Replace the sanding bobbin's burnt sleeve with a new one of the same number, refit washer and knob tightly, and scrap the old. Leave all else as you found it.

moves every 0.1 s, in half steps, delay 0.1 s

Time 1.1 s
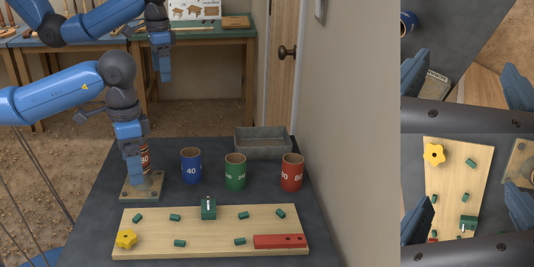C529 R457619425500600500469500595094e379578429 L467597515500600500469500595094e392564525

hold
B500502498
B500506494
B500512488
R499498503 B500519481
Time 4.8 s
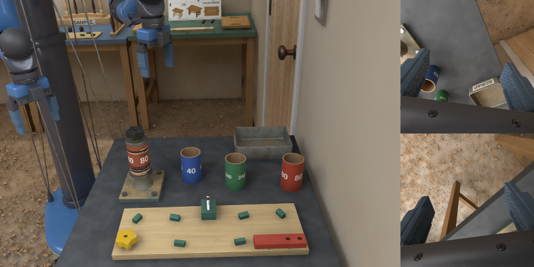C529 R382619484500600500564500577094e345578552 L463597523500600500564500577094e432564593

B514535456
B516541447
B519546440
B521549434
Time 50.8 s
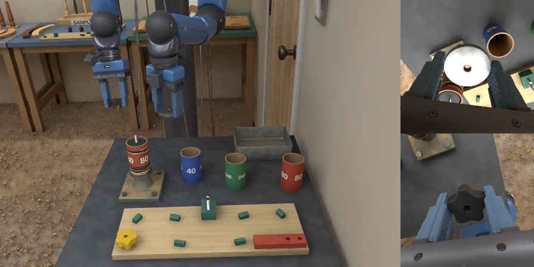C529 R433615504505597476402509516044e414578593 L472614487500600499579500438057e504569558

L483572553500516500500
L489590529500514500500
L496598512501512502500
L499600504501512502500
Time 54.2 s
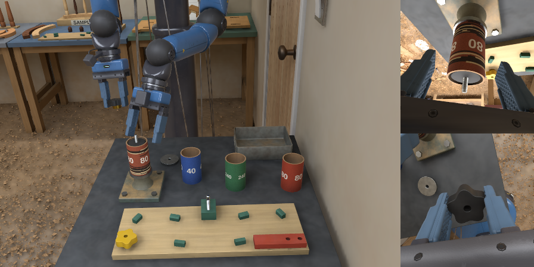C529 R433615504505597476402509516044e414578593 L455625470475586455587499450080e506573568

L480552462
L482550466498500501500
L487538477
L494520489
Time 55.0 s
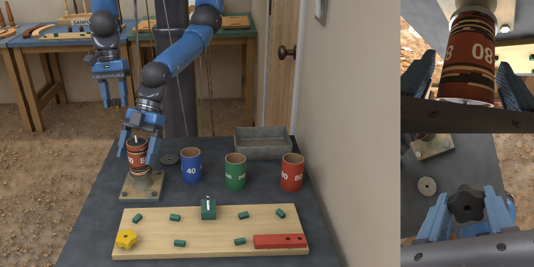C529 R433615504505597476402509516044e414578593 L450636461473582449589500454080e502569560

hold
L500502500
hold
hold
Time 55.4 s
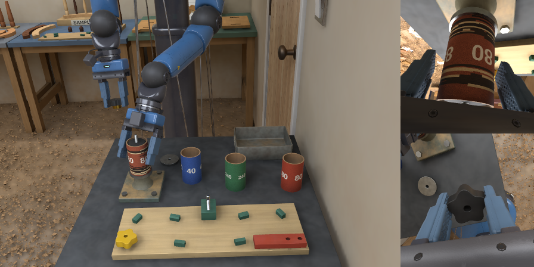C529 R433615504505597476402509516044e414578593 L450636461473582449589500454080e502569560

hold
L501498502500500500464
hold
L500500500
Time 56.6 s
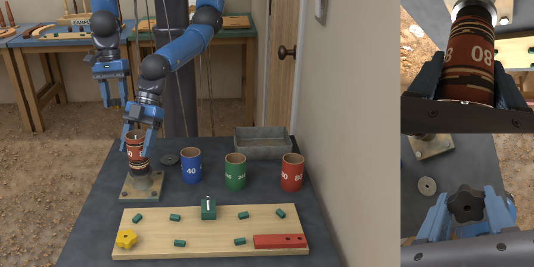C529 R433615504505597476402509516044e414578593 L450629461473582449589500454059e502570561

L500420500
L500434500
L500448500
L512464504500496500500
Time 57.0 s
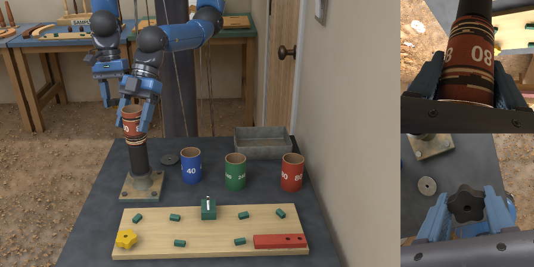C529 R433615504505597476402509516044e414578593 L451611461473582449589500454059e503570562

L533480516500486500500
L560494530500480500500
L583506541500482500500
L595514547500484500500
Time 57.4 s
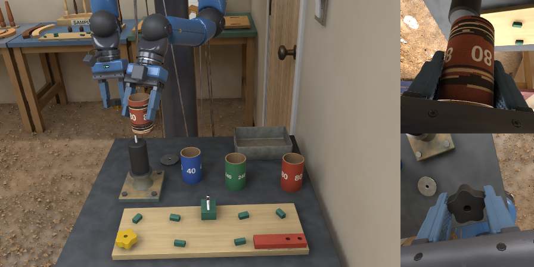C529 R433615503506597476402510516044e414578593 L457606464478582447592500462059e505573566

L596518548500482500500
L595520547500480500500
L595520547500480500500
L595518547500480500500
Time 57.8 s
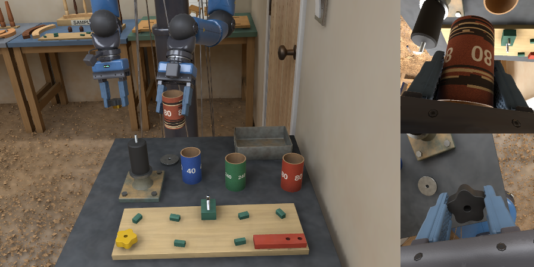C529 R433615504505597476402509516044e414578593 L479610475485582444597501475059e515577581

L595518547499478498500
L596520548501478497500
L596520548502480499500
L595522547500480500500
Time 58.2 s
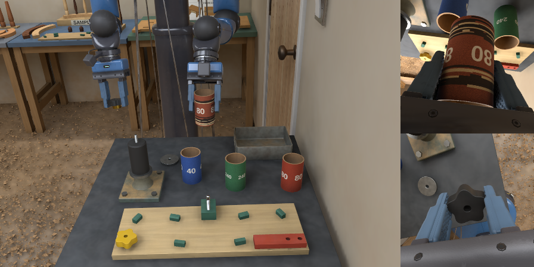C529 R433615504505597476402510516044e414578593 L500614485494582443600500490059e520578596

L593526547500478500500
L592532548499478498500
L590540544499478498500
L588546543500478500500
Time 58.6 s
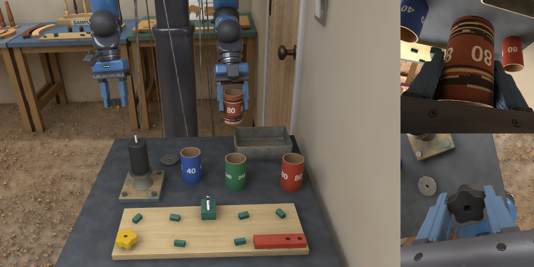C529 R433615504505597476402509516044e414578593 L521620496503582443600501506059e520577609

L583550542502480499500
L568546535501482497500
L550538527499486498500
L531524514
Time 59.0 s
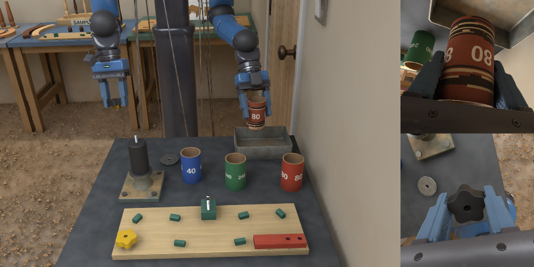C529 R433615504505597476402509516044e414578593 L538630505512582444598501521059e516576616

L513510506500498500500
hold
hold
hold
hold
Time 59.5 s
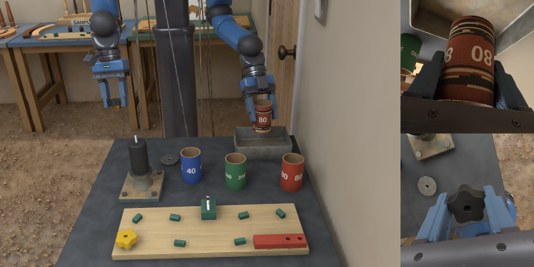C529 R433615504505597476402509516044e414578593 L543633507514582444597501524059e514576616

hold
L499498498
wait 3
L500522500
L500548500
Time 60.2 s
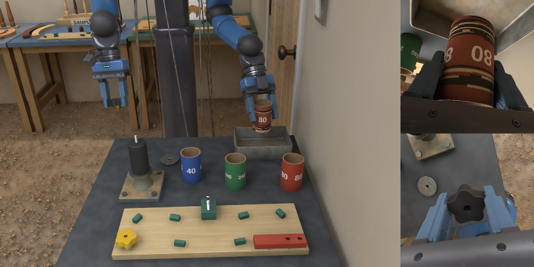C529 R433615504505597476402509516044e414578593 L542633507514582444597501524059e514576616

L500562500
L500564500
L500552500
L501538502
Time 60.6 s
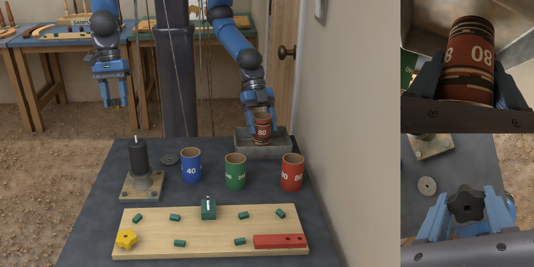C529 R433615504505597476402509516044e414578593 L543646506514582444597501524059e515576614

L499518503
hold
hold
L500502500
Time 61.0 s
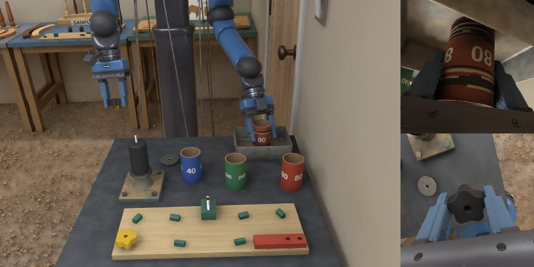C529 R433615504505597476402509516044e414578593 L542651507514582444597500524059e515577613

hold
L500502500500500500521
hold
hold
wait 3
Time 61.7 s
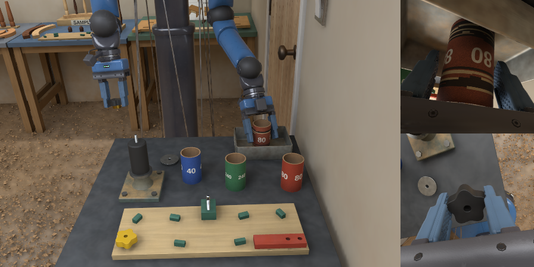C529 R433615504505597476402509516044e414578593 L542651507514582444597500524079e515577613

L500494500
L500476500
L500454500
L500428500
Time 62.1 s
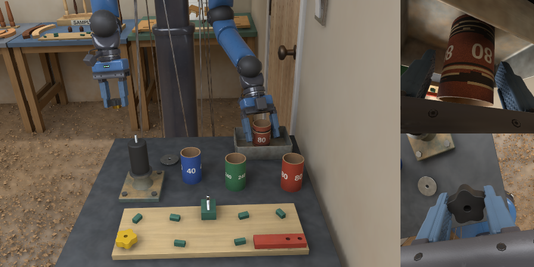C529 R433615504505597476402509516044e414578593 L542649507514582444597500524080e515577613

L502416499500496500500
L505438490500484500500
L505468477502472499500
L507484455500466500500
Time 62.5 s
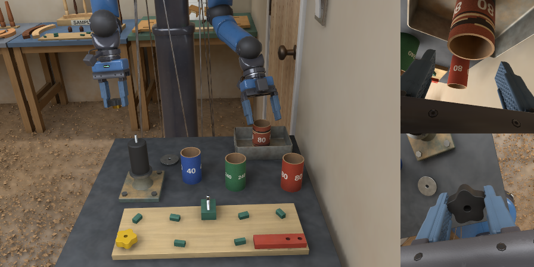C529 R433615504505597476402509516044e414578593 L543634506517582445596500530080e515576616

L511492435500466500500
L513498419500466500500
L513500411500468500500
L510500416500468500500
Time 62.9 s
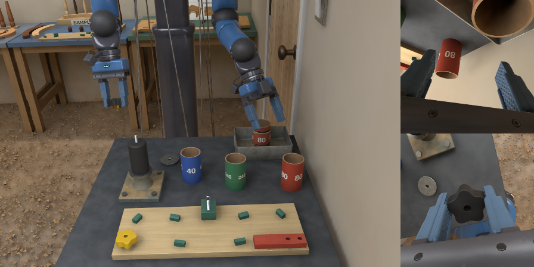C529 R433615504505597476402509516044e414578593 L545632493530582451585500553080e519578601

L510502422500466500500
L509502429500466500500
L508500433500468500500
L507500449500476500500
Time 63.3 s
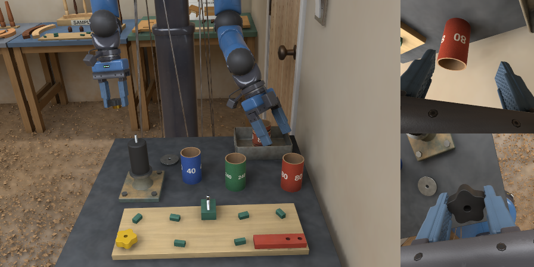C529 R433615504505597476402509516044e414578593 L547632475542582461568500573080e520577577

L504502464500484500500
L502500482
L501498497500498500500
hold
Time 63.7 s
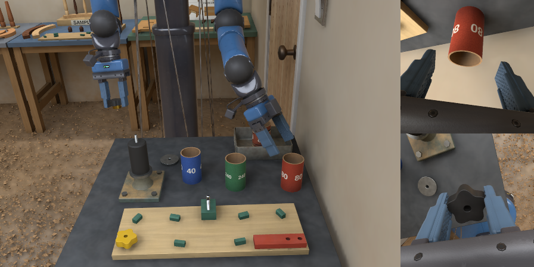C529 R433615503505597476402509516044e414578593 L548633466547582467558500581080e520573565

hold
hold
L499500498
L502506495
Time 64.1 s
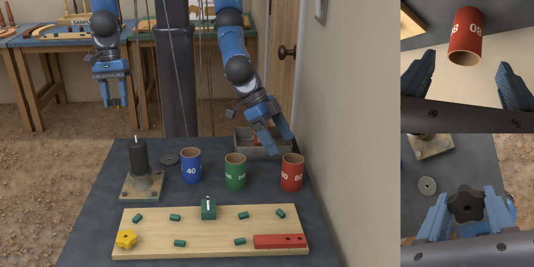C529 R433615504505597476402509516044e414578593 L549633467547582467558500582080e520573565

L509514488
L517526483
L525542480
L530552477499500503500
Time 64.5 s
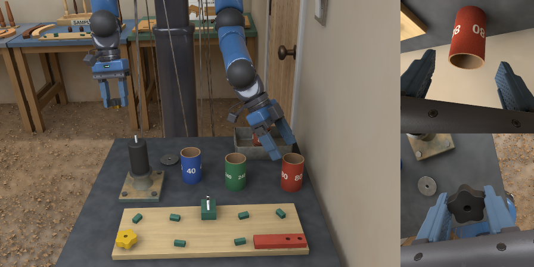C529 R433615504505597476402509516044e414578593 L551636464547582467558499582080e521572562

L531554478
L526546482500500500500
L519532487
L510518492
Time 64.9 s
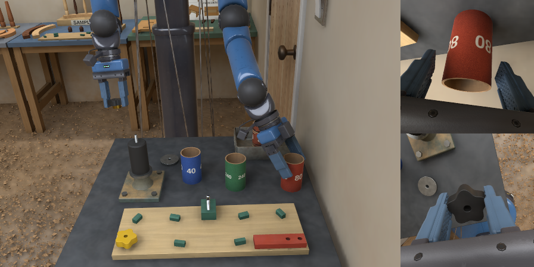C529 R433615504505597476402509516044e414578593 L557648459547582467558500582080e523567552

L504508499
hold
hold
hold
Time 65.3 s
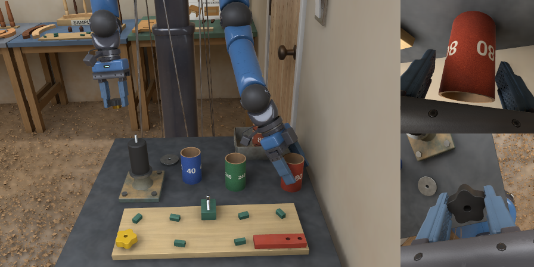C529 R433615504505597476402509516044e414578593 L558650458547582467558500582080e524565549

L500498500500500500497
hold
hold
hold
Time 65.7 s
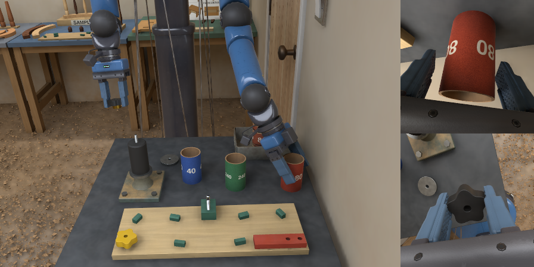C529 R433615504505597476402509516044e414578593 L558650458547582467558500582077e524566549

L500500500500500500497
hold
L500500500500500500497
hold
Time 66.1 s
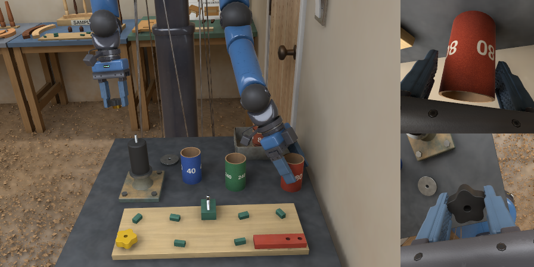C529 R433615504505597476402509516044e414578593 L558650458547582467558500582071e524565549

L500498500500500500497
hold
L499500503500500500497
hold
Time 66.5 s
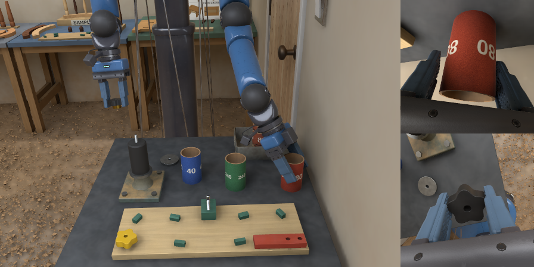C529 R433615504505597476402509516044e414578593 L558650458547582467558500582065e524565549

L500500500500500500497
hold
L500498500500500500497
hold
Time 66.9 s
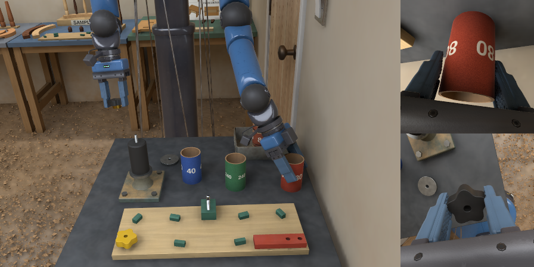C529 R433615504505597476402509516044e414578593 L558650458547582467558500582060e524565549

L500500500500500500497
hold
L500486500
L500464500
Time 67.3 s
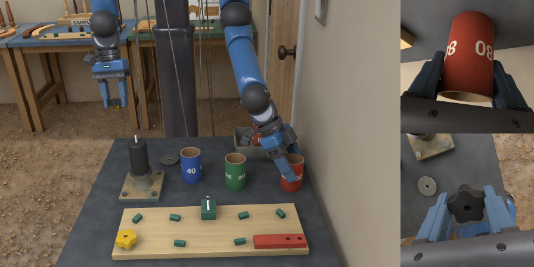C529 R433615504505597476402509516044e414578593 L558650458547582467558500582058e524565549

L497438499500508500500
L491414499500522500500
L478408499500532500500
L463416498500536500500
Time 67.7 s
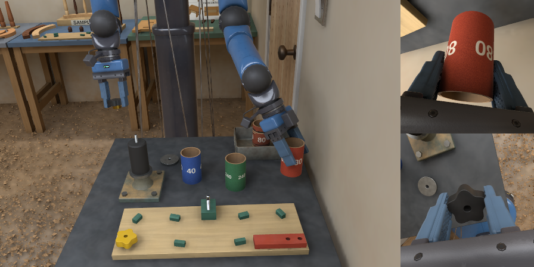C529 R433615504505597476402509516044e414578593 L557635458542582462566500575058e524570557

L444430499500538500500
L425444499500538500500
L410460498499538498500
L399472498497536499500
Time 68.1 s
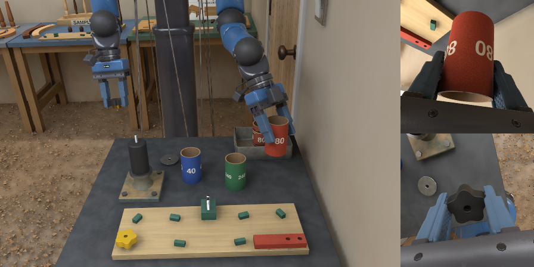C529 R433615504505597476402509516044e414578593 L543620458530582452585500553058e522573565

L393478502500536500500
L389480504501536502500
L388480502500536500500
L390482501500534500500
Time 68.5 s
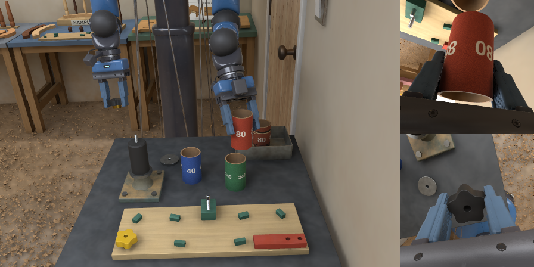C529 R433615504505597476402509516044e414578593 L519616458516582445596500527058e518575570

L388482502501534502500
L391480503501536502500
L391480503500536500500
L389482504500536500500
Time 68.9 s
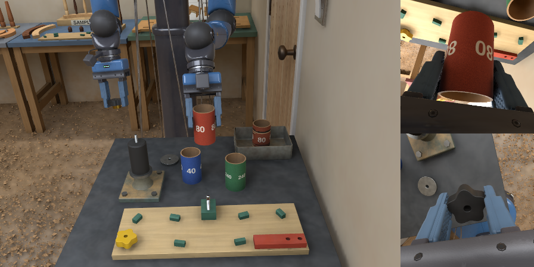C529 R433615504505597476402509516044e414578593 L494611459501582443600500501058e514574569

L387482504501536502500
L389480506501536502500
L391480505498534501500
L394482506498534501500
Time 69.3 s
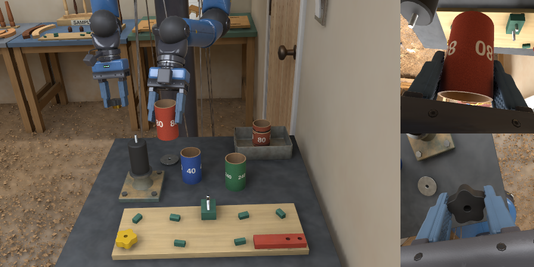C529 R433615504505597476402509516044e414578593 L473608459487582445597500477058e509573566

L408484505500530500500
L431486503500522500500
L456490503501514502500
hold
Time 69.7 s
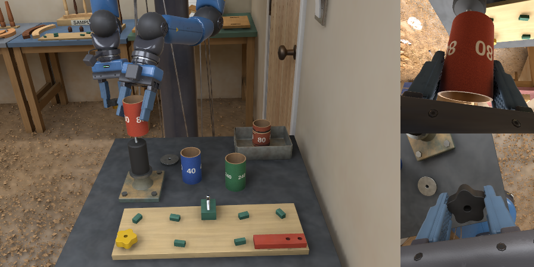C529 R433615504505597476402509516044e414578593 L451604460475582448590500455058e503570561

hold
hold
hold
L500520500
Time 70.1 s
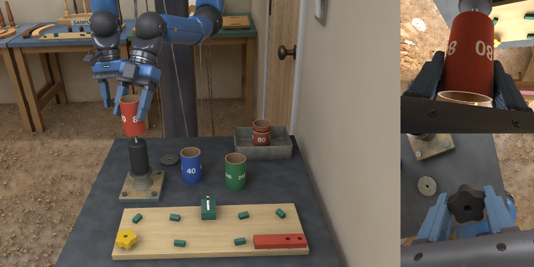C529 R433615504505597476402509516044e414578593 L450604461473582449589500454058e502570561

L498540501
L498544501
L500538500
L500536500
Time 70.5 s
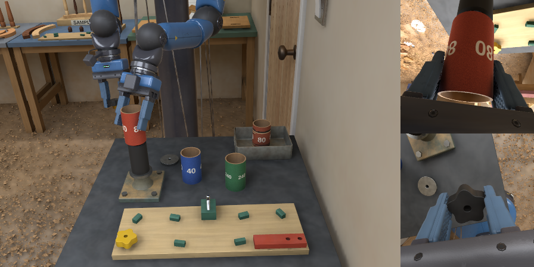C529 R433615504505597476402509516044e414578593 L450612460473582449589500454058e502570561

L501538502
L501548502
L500558500
L500562500
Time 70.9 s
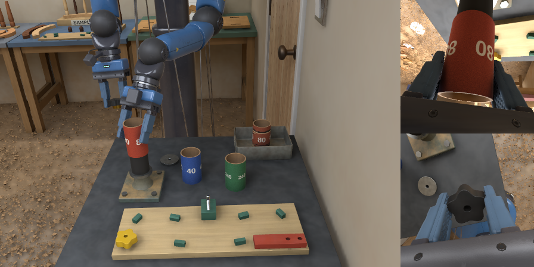C529 R433615504505597476402509516044e414578593 L450622461473582449589500454058e502570562

L501560502
L501550502
L500536500
L500532500
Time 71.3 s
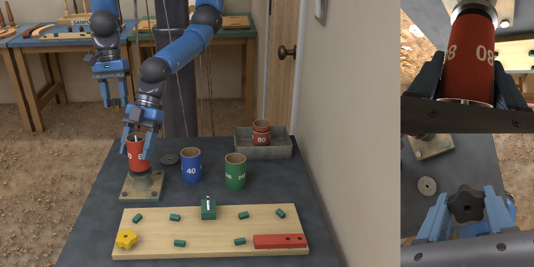C529 R433615504505597476402509516044e414578593 L450633461473582449589500454059e502569560

L500526500
L501516502
hold
hold
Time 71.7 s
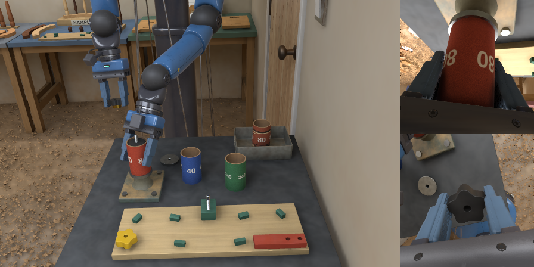C529 R433615504505597476402509516044e414578593 L450638460473581448589500454059e501569559

hold
L501506502502502499521
hold
L500504500500500500500
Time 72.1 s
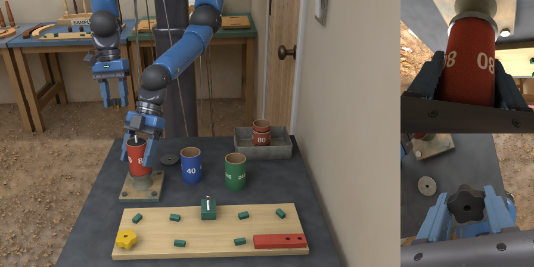C529 R433615504505597476402509516044e414578593 L450638461473582449589500454059e501569559

hold
hold
hold
L504488505
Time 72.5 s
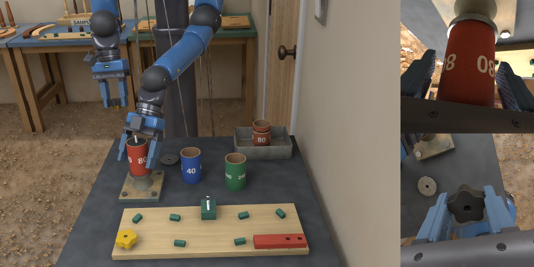C529 R433615504505597476402509516044e414578593 L450639460473582449589500454080e501569559

L508474516
L515458529
L520442538
L522450543509500495500
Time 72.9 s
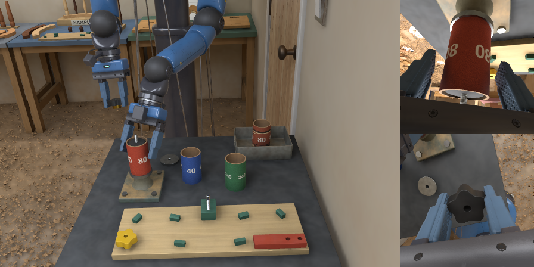C529 R433615504505597476402510516044e414578593 L452632465473582449589500454080e504571564

L523478545521500488500
L526510554531500485500
L533534569534500483500
L540552581534500482500
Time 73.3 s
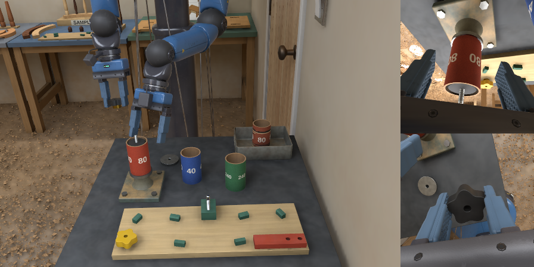C529 R433615504505597476402509516044e414578593 L458629476481591463589500454080e506573569

L542562587534500482500
L539562579533500484500
L530552561533500484500
L519544540529502485500
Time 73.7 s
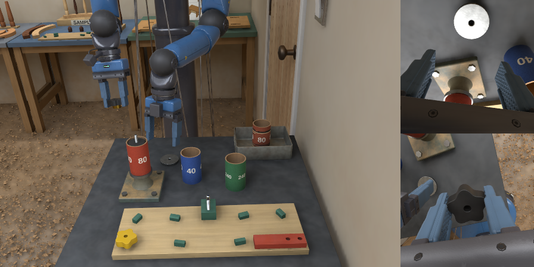C529 R433615504505597476402509516044e414578593 L466640492492598484589500454080e508575572

L509536518519502489500
L502524506511500494500
L500508500
hold
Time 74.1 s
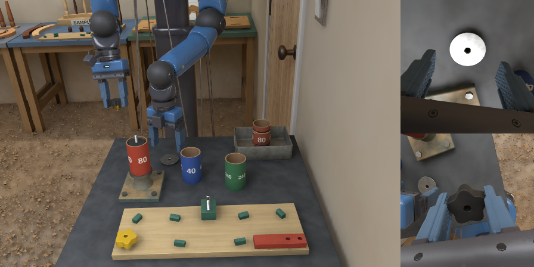C529 R433615503505597476402509516044e414578593 L468649497500600500588500453080e505573567

hold
hold
L500500500
L500506500
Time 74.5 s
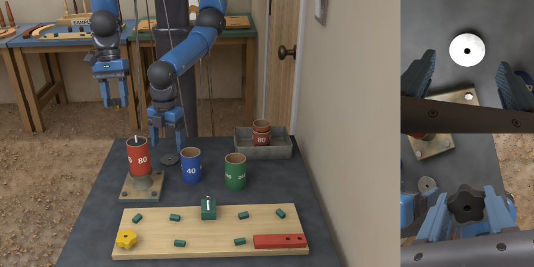C529 R433615504505597476402509516044e414578593 L469649498500600500589500454080e505573567

L500530500
L500554500
L500556500
L500544500
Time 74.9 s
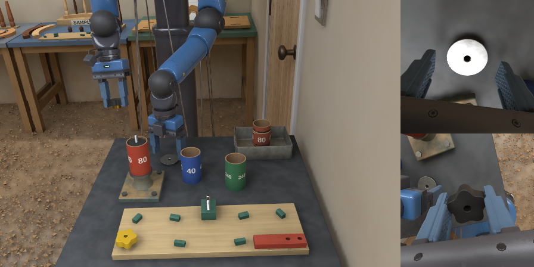C529 R433615504505597476402509516044e414578593 L469657498500600500589500453080e504572565

L501524502
hold
hold
hold
